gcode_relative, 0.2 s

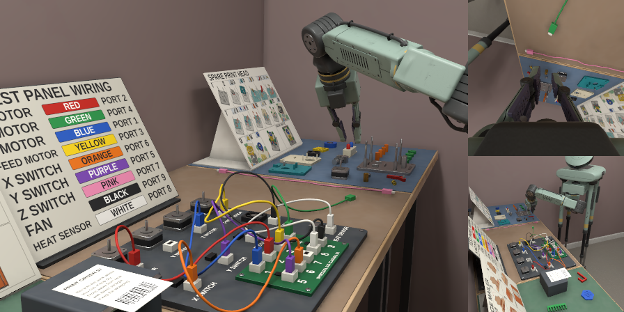R 549 -248 1002, -41 -30 -86, 81 -55 -19, 20. Base. Camera 1065 800 1199, -23 -95 -22, -97 23 0

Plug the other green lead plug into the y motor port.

G91 G1 X4.4 Y4.0 Z-12.5 A-1.6 B3.2 C-2.3 S20.2
